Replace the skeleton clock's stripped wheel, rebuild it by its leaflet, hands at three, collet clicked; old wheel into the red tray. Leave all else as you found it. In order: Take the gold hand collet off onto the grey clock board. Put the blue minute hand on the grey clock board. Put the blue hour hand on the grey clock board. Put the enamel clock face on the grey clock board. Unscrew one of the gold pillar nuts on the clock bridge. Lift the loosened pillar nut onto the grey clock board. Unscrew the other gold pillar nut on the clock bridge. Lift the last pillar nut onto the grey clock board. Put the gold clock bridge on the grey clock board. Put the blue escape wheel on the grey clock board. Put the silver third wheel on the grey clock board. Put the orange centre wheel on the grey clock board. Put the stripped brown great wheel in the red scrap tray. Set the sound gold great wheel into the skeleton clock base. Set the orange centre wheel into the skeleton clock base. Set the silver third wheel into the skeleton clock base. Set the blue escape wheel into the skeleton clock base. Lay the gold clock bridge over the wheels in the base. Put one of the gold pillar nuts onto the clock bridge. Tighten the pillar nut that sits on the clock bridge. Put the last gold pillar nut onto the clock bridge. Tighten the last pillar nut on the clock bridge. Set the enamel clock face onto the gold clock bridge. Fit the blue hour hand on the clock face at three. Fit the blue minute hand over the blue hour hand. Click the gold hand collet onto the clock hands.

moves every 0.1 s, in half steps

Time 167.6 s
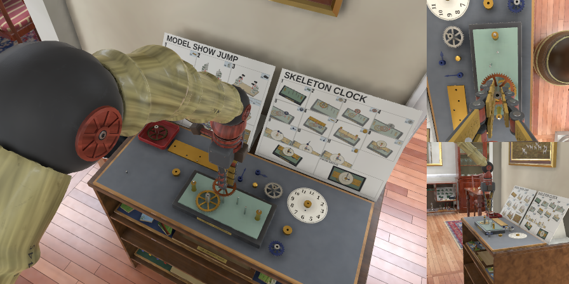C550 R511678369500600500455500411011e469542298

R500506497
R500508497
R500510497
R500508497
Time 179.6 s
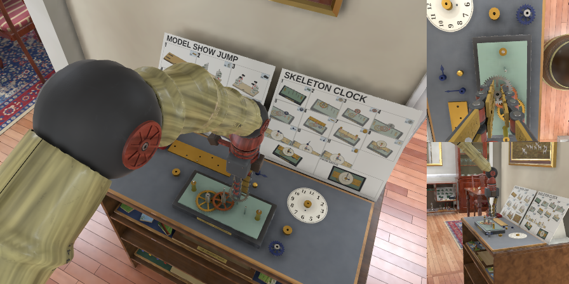C550 R521687368500600500455500411011e476549301

R499506499
R500508497
R500508497
R500508497
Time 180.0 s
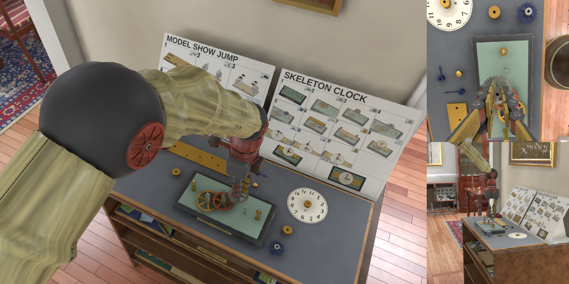C550 R521689368500600500455500411011e477550302

R500508497
R500508497
R500508497
R499508499
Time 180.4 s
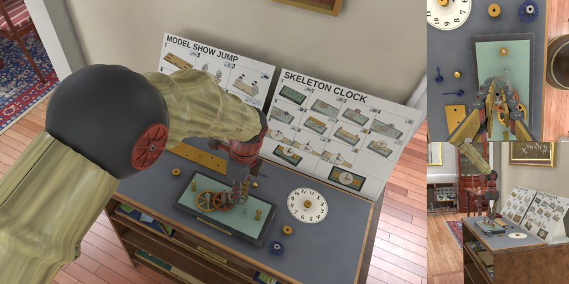C550 R521692368500600500455500411011e477551303

R499508499
R500508497
R500508497
R500508497
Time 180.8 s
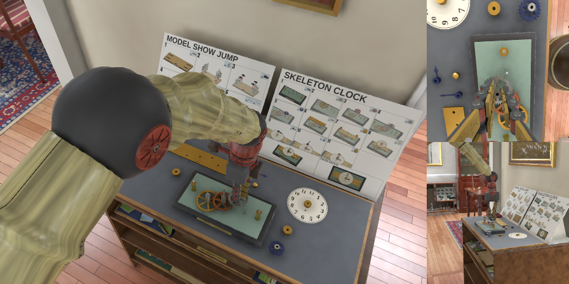C550 R521694368500600500455500411011e478553304

R500508497
R500508497
R500510497
R500510497
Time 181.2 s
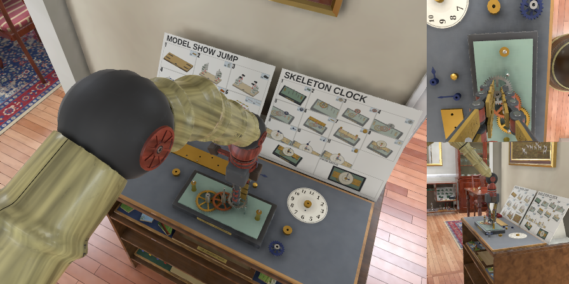C550 R521697368500600500455500411011e479554305

R500508497
R500504497
hold
hold
R500500497500500500516
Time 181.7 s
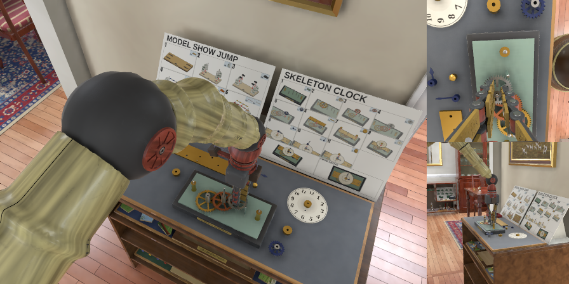C550 R521698368500600500455500411011e479555305

hold
hold
hold
hold
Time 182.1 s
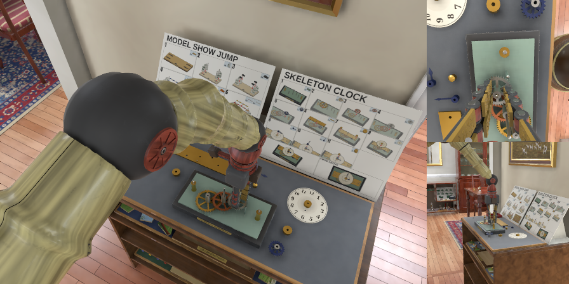C550 R521699368500600500454500411024e479555305

hold
hold
R499496499
R499490499
R499482499
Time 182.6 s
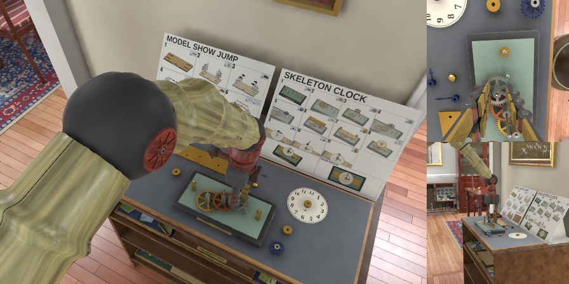C550 R521698368500600500454500411028e479555305

R501468496
R505452491
R514452480
R526468464
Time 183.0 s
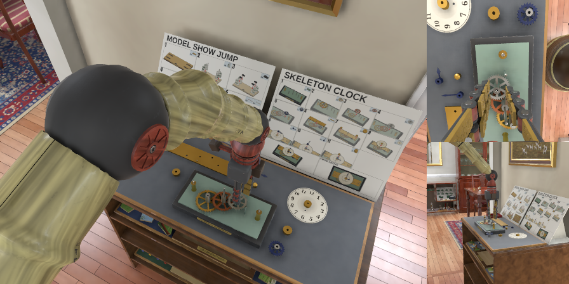C550 R523690367500600500455500411028e478550301

R541486445
R553496432
R558500423
R560500419
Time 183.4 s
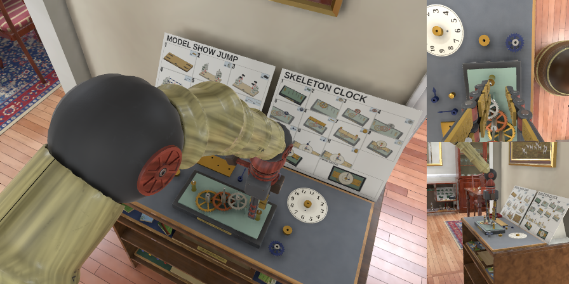C550 R533689353499600501454500411028e483548294

R557502422
R553504429
R542516444
R526532464
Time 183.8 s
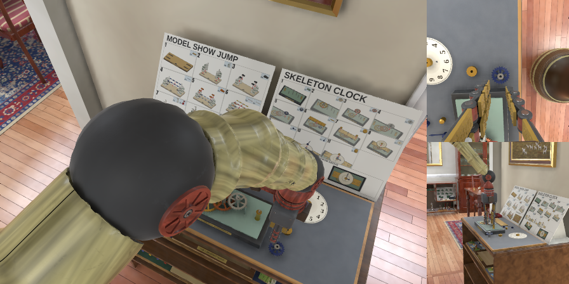C550 R544690339499600501454500411028e489548287

R511538483
R503530494
R499516499
hold
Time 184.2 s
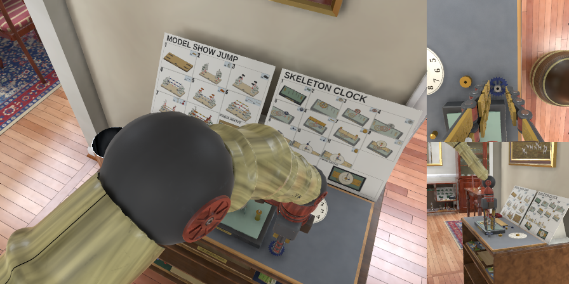C550 R547698336499600500454500411028e492552289

hold
hold
hold
hold
hold
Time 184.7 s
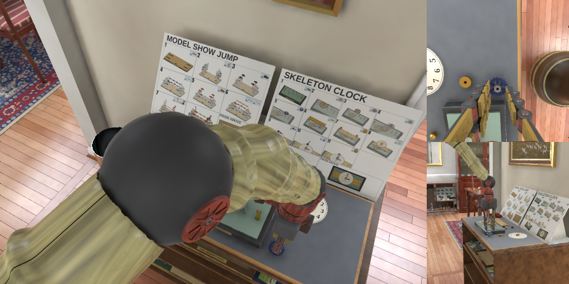C550 R547698336499600500455500411028e492552289

R494496500
hold
hold
hold
R499502499
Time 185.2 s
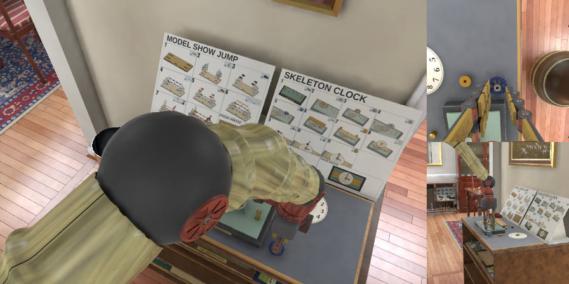C550 R546698336500600500455500411028e492552289

R499510499
R497520500
R497522500
R496518499
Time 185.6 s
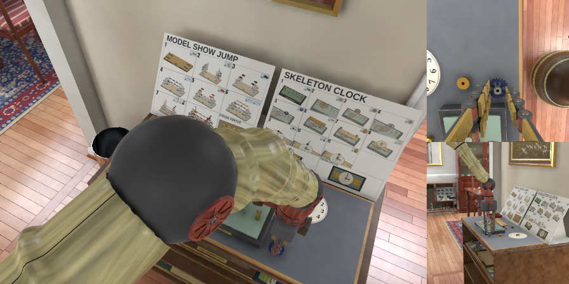C550 R546702336499600500454500411028e493554290

R497508497
hold
hold
R497498500500500497480
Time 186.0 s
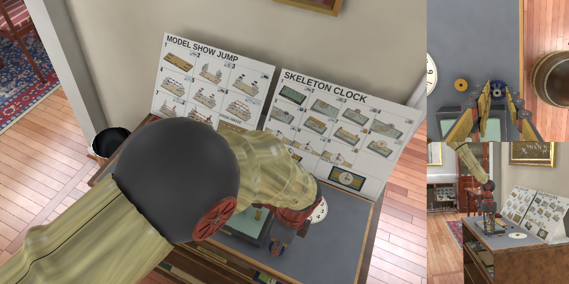C550 R546704336499600500454500411028e494555290

R497498500
R497496500500500500500
hold
hold
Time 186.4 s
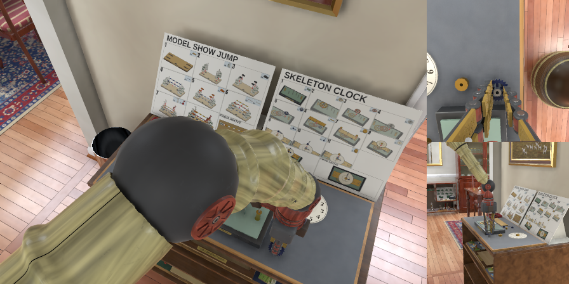C550 R546704336500600500455500411019e494555290

hold
hold
hold
hold
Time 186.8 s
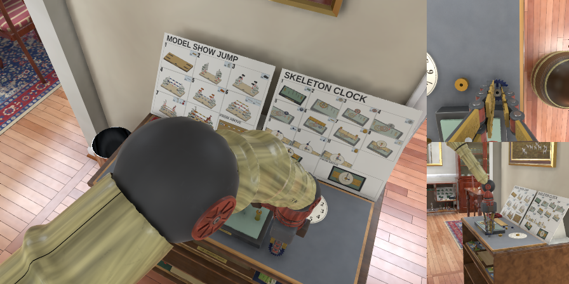C550 R546704336500600500455500411012e494555290

hold
R499486499
R497470500
R493444504
R483426512
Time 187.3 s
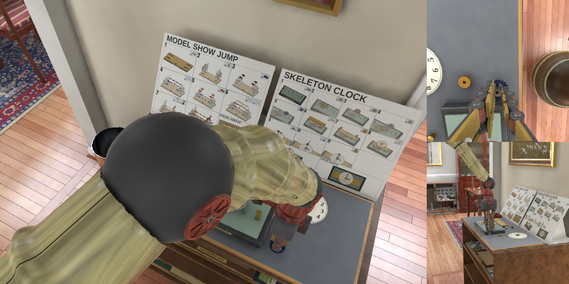C550 R546698337500600500455500411012e491552289

R471416531
R456422549
R443438567
R437452575
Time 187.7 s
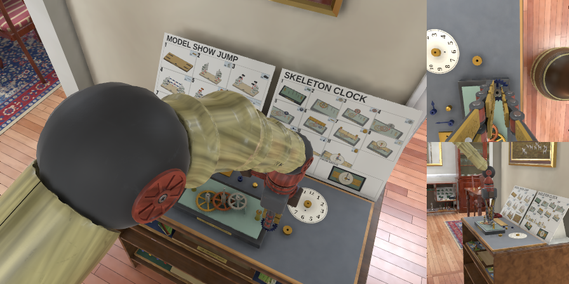C550 R538683347501600500455500411012e482544289

R440466570
R449478557
R466502539
R479526522
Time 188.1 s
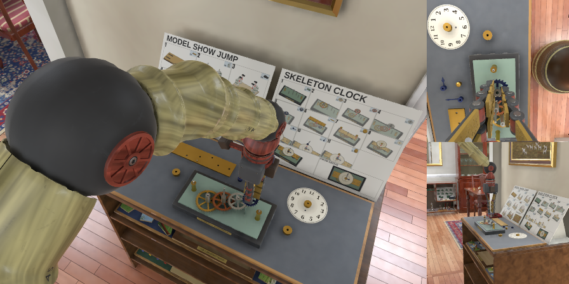C550 R527679360501600499455500411012e477543294

R493532507
R499524501
R500510497
hold
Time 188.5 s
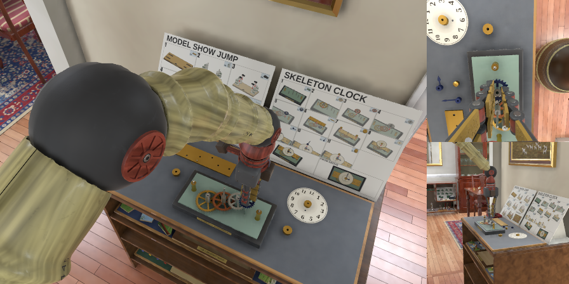C550 R526685361500600500455500411012e478546297

hold
hold
hold
hold
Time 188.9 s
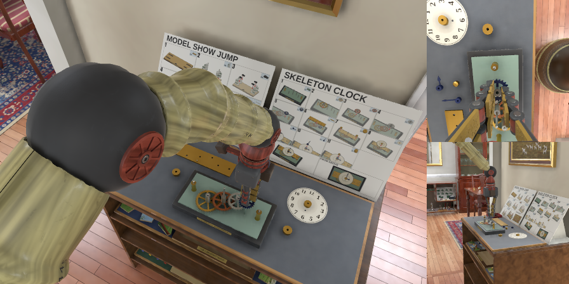C550 R526685361500600500455500411012e478546297

hold
R500496497
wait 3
R499498499
R499500499
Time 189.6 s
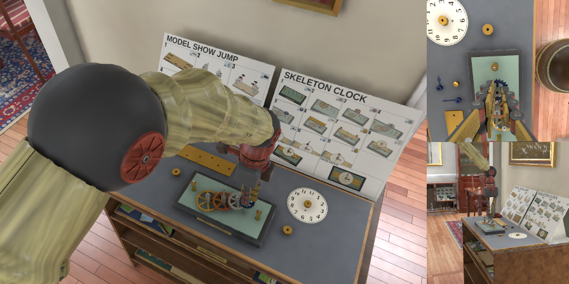C550 R526685361500600500455500411012e478546297

R497504497
R499506499
R499508499
R499508499
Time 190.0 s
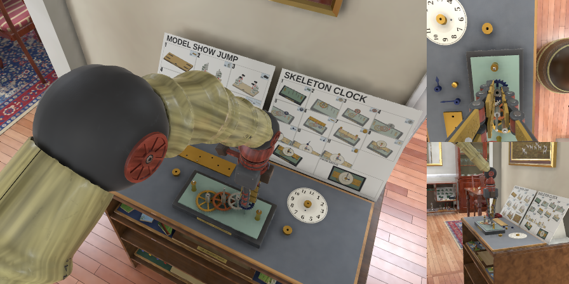C550 R526687361500600500455500411012e478547297

R499508499
R500508497
R500510497
R500510497
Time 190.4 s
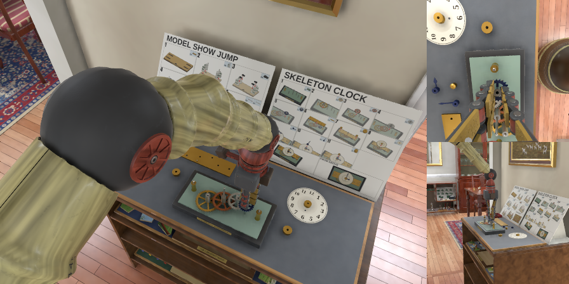C550 R526690361500600500455500411012e479548298

R499508499
R499508499
R499508499
R500508497
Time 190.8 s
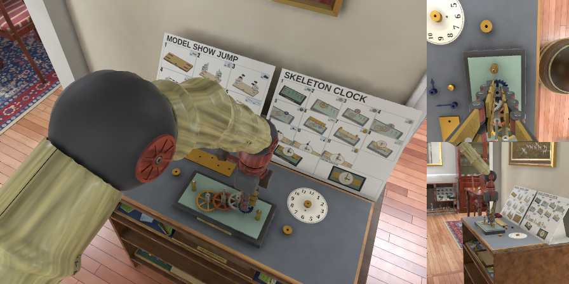C550 R526692361500600500455500411012e480550299

R500508497
R500508497
R499508499
R499508499
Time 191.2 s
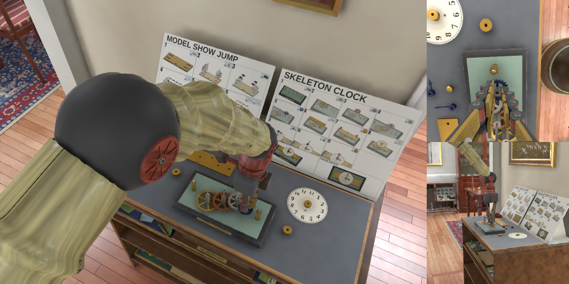C550 R526695361500600500455500411012e480551300

R500508497
R500508497
R500506497
hold
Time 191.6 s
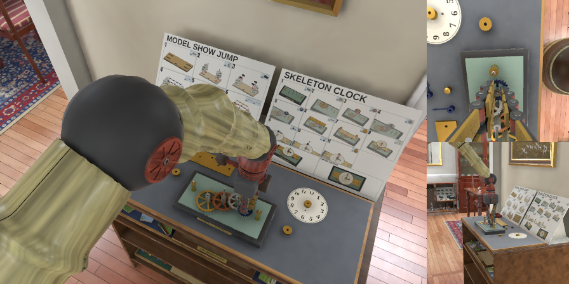C550 R526697361500600500455500411012e481553301

hold
R499498499500500500516
hold
hold
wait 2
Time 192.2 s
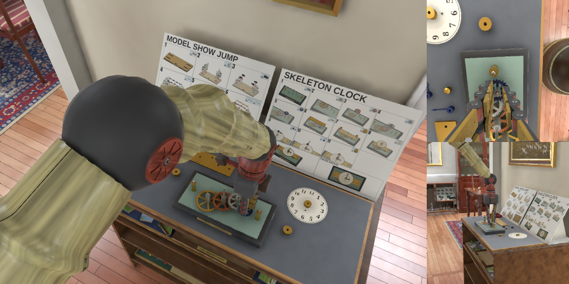C550 R526697361500600500455500411020e481553301

hold
R500494497500500500540
R500484497500500500540
R499470499
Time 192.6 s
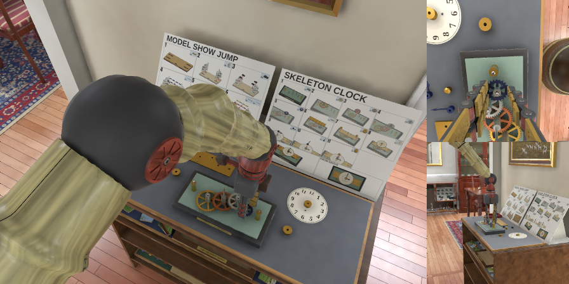C550 R526696361500600500455500411038e481552301

R499448499
R497432497
R495428506
R489440514
